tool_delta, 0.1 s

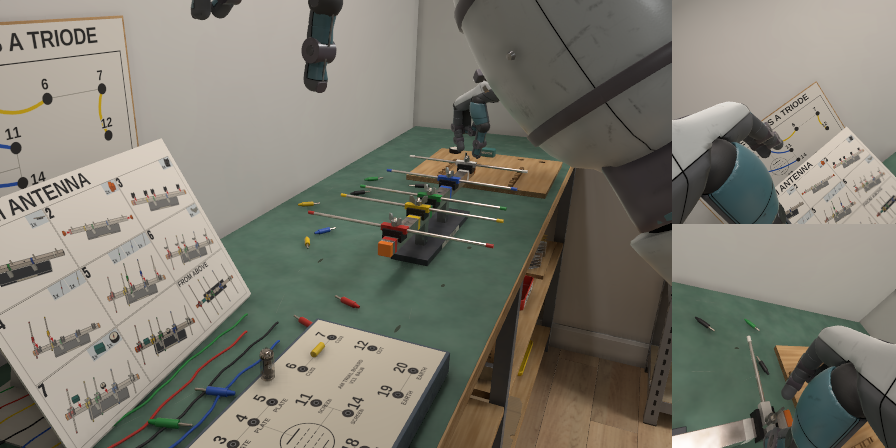R 315 354 1401, 0 100 0, -41 -1 91, 25, tips 23 27 153, 22 89 155, 9 54 93. L -69 44 607, -34 91 25, 72 42 -54, 119, tips 21 14 152, 30 -130 154, 6 -130 154. Base. Camera 498, 0 37 93, 100 0 0

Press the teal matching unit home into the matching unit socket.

R482518491500500505497t499503500i500497500m500500500 L499500501500500500500t500500500 B500500500
